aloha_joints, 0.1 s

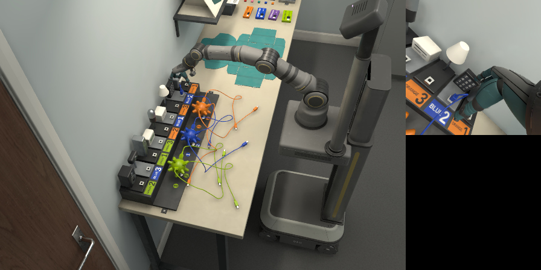R joints -4 49 -15 54 18 42 -10, 691 -17 174, -1 0 -100, 100 -2 -1, 55, tips 13 -6 105, 12 87 104, 5 37 63. Torso joints 573. Base. Camera 105 1312 1491, 23 -60 -77, -96 -27 -7
[-0.074, 0.847, -0.257, 0.948, 0.306, 0.736, -0.181, 0.68, 0.013, -0.006, 0.105, 0.012, 0.087, 0.104, 0.005, 0.037, 0.063, 0.573, 0.000, 0.000, 0.000]

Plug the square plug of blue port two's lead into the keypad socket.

[-0.074, 0.847, -0.257, 0.949, 0.306, 0.736, -0.181, 0.75, 0.012, -0.010, 0.103, 0.013, 0.089, 0.104, 0.005, 0.037, 0.063, 0.573, 0.000, 0.000, 0.000]
